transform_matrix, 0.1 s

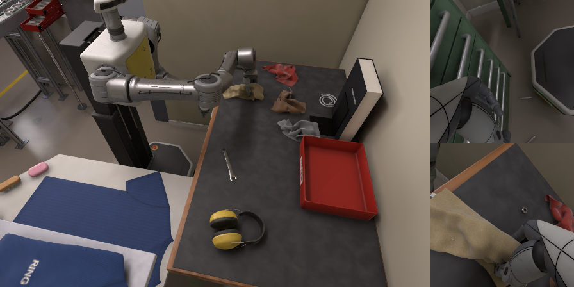R 614 167 945, 19 -42 -89, 9 91 -41, 0, tips 19 49 132, 25 60 135, 6 58 134, -11 56 130. L 297 285 643, -27 37 -89, -52 72 45, 13, tips 16 -30 122, 18 -72 123, 7 -47 80, -11 -44 71. Base. Camera 658 -876 1820, -14 61 -78, 98 21 -1
right matrix: -0.978 0.091 0.188 0.614 0.004 0.907 -0.421 0.167 -0.209 -0.411 -0.887 0.945; gripper: 0.000; thumb: 0.019 0.049 0.132; index: 0.025 0.060 0.135; middle: 0.006 0.058 0.134; ring: -0.011 0.056 0.130
left matrix: -0.810 -0.522 -0.268 0.297 -0.587 0.722 0.367 0.285 0.002 0.454 -0.891 0.643; gripper: 0.013; thumb: 0.016 -0.030 0.122; index: 0.018 -0.072 0.123; middle: 0.007 -0.047 0.080; ring: -0.011 -0.044 0.071
base: 0.000 0.000 0.000

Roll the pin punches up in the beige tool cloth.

right matrix: -0.979 0.104 0.174 0.617 0.023 0.909 -0.416 0.164 -0.201 -0.403 -0.893 0.944; thumb: 0.020 0.064 0.126; index: 0.023 0.049 0.131; middle: 0.006 0.054 0.133
left index: 0.017 -0.072 0.123; ring: -0.010 -0.044 0.071
